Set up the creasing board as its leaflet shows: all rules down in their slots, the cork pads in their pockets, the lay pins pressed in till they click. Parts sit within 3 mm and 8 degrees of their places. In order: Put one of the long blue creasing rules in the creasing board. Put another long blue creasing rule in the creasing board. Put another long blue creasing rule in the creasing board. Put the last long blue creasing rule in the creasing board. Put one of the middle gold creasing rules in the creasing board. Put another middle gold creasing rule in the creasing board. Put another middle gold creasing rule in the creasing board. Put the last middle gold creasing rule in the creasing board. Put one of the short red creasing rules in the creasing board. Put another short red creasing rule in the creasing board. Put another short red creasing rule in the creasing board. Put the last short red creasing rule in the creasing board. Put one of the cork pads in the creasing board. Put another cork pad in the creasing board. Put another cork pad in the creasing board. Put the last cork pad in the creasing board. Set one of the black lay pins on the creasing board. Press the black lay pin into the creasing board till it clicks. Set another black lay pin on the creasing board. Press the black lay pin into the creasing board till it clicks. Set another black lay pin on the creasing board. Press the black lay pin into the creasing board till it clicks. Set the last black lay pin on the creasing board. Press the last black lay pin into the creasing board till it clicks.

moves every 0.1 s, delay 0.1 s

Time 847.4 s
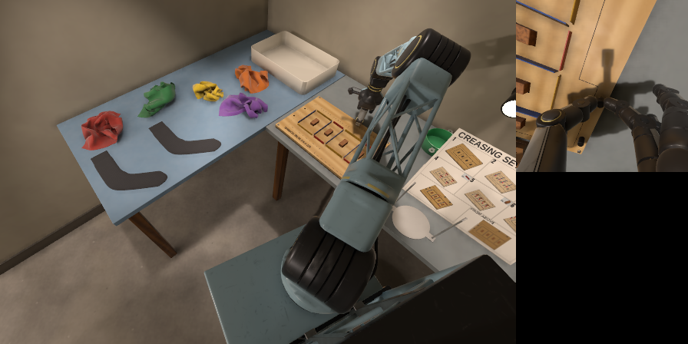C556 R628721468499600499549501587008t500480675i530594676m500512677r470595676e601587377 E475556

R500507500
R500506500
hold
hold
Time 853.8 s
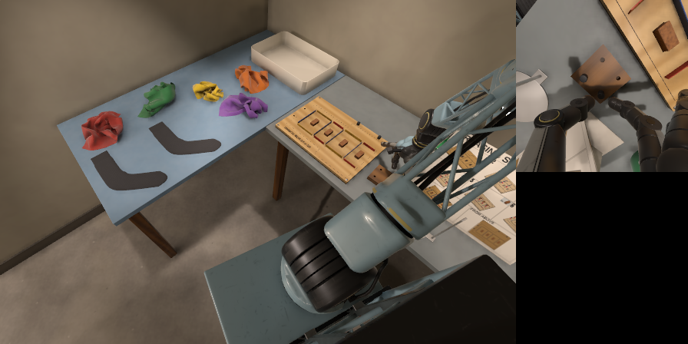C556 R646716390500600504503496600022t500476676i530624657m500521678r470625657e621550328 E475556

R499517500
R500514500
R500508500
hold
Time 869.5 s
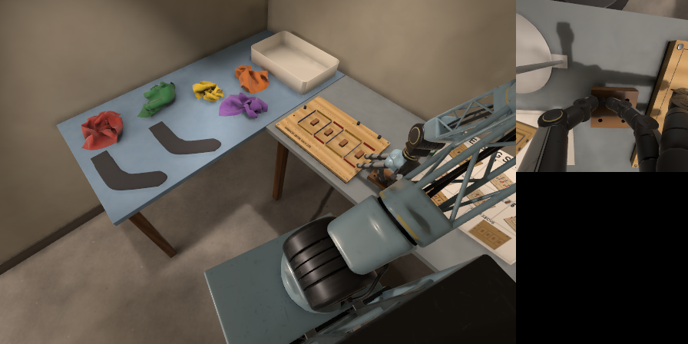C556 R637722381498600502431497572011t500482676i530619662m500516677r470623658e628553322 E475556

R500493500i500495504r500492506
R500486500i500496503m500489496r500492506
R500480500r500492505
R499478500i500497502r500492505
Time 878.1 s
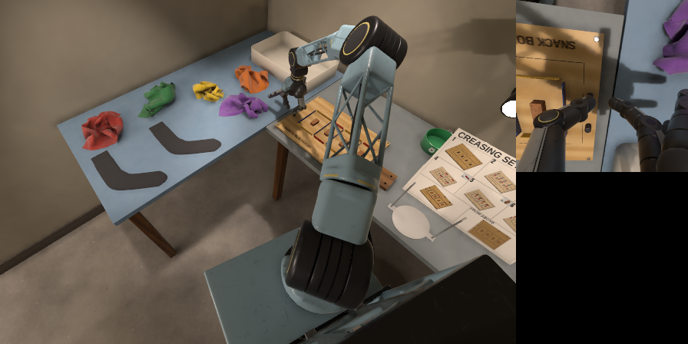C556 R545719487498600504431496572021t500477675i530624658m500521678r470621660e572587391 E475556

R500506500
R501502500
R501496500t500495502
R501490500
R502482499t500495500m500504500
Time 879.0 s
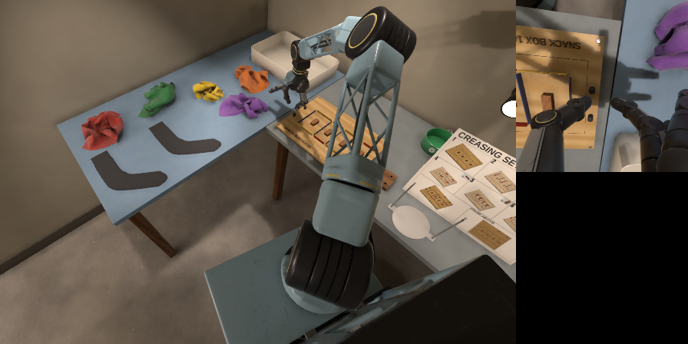C556 R546709486497600504431495572035t500469677i530624657m500528678r470621660e574580387 E475556

R512451496498500499500t500488500m500512500
R515452495498500499500t500488500m500512500
R520454494497500498500t500488500m500512500
R524464493t500490500m500509500
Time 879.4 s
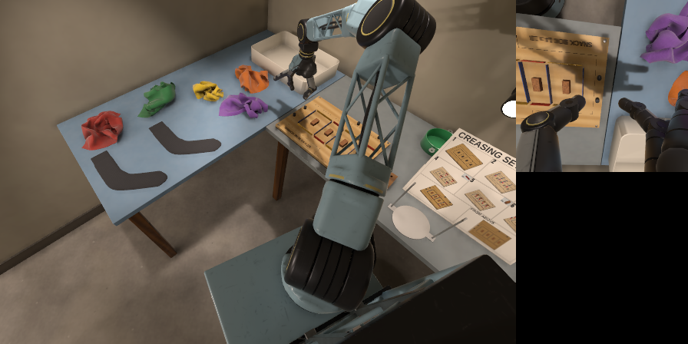C556 R552690485498600503431497572061t500457676i530624657m500542678r470621660e576570381 E475556

R527478492498500499500
R526489492
R518493495
R509494497
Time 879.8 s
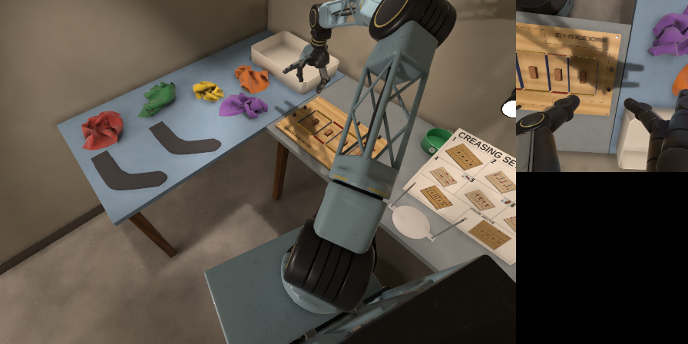C556 R562679482500600500431499572078t500448676i530624657m500550678r470621660e579564376 E475556

hold
R501499500
hold
hold
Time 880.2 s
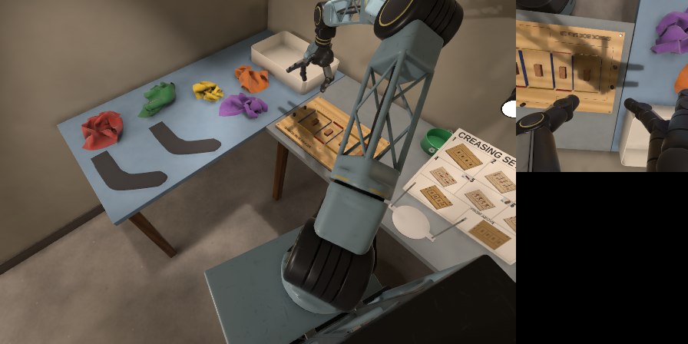C556 R564677481500600500431500572079t500448676i530624657m500550678r470621660e580563375 E475556

hold
hold
hold
hold
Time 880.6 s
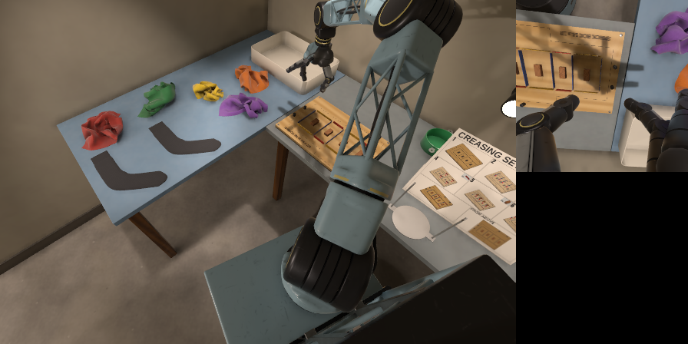C556 R564677481500600500431500572079t500448676i530624657m500550678r470621660e580563375 E475556

hold
hold
hold
hold
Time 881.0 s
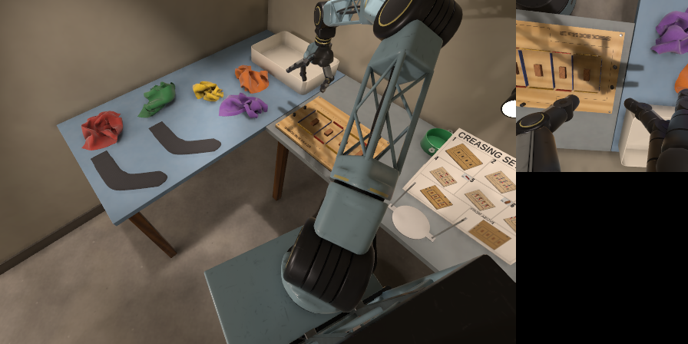C556 R564677481500600500431500572079t500448676i530624657m500550678r470621660e580563375 E475556

done
